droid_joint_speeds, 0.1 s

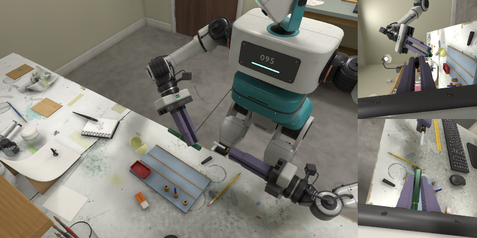R joints 46 40 -30 117 -97 80 -43, 465 -69 147, 24 71 -66, 94 0 34, 16. L joints 71 61 -86 99 -3 52 172, 450 73 181, 0 -100 -1, -12 1 -99, 11. Torso joints 239. Base. Camera 874 245 790, -51 -46 -72, -64 77 -4

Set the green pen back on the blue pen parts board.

[0.10, -0.20, -0.25, -1.05, 0.31, 0.26, -0.39, 1.00, 0.00, 0.00, 0.00, -0.01, 0.00, 0.01, 0.00, 1.00, 0.000, 0.000, 0.000, 0.00]
